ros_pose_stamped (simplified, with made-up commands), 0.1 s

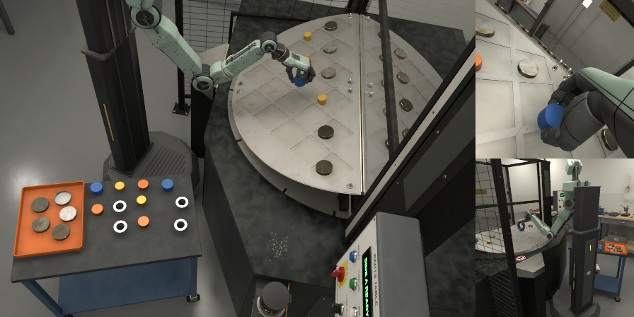R 683 282 1014, 24 5 -97, 91 33 24, 41, tips 20 25 149, 31 84 150, 8 85 149, -13 51 67. Base. Camera 842 -1142 2292, -15 56 -81, 92 39 9
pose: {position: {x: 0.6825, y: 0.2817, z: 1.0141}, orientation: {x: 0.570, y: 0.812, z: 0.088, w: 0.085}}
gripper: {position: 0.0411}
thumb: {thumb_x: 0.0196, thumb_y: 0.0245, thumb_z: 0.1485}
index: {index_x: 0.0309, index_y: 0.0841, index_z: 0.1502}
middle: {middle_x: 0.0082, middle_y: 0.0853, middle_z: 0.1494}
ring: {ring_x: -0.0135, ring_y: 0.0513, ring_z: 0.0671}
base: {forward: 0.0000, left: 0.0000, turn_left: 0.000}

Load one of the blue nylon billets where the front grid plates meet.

pose: {position: {x: 0.7027, y: 0.3120, z: 0.9967}, orientation: {x: 0.548, y: 0.826, z: 0.095, w: 0.088}}
gripper: {position: 0.0261}
thumb: {thumb_x: 0.0233, thumb_y: 0.0621, thumb_z: 0.1368}
index: {index_x: 0.0287, index_y: 0.0645, index_z: 0.1449}
middle: {middle_x: 0.0073, middle_y: 0.0678, middle_z: 0.1433}
ring: {ring_x: -0.0135, ring_y: 0.0513, ring_z: 0.0670}
base: {forward: 0.0001, left: 0.0001, turn_left: 0.000}
